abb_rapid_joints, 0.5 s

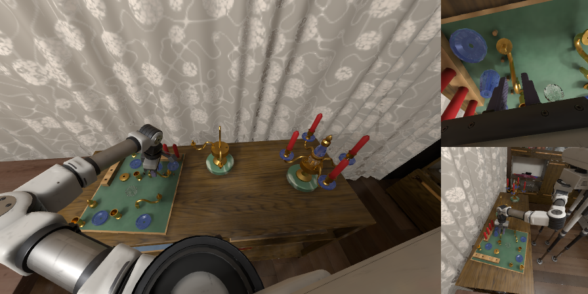R joints -62 94 105 105 101 81 61, 733 138 840, 5 21 -98, -96 28 1, 25. Torso joints 653. Base. Camera 246 -23 1445, 66 -20 -73, -29 -96 0
MoveAbsJ [-61.6,94.2,104.5,104.8,100.7,81.1,61.1], vmax, fine, tool0;
g_MoveTo 25.3;
Set_torso [653.5];
Set_base [0.0,0.0,0.0];

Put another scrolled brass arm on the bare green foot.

MoveAbsJ [-61.5,93.3,105.7,104.6,102.2,79.9,60.6], vmax, fine, tool0;
g_MoveTo 0.3;
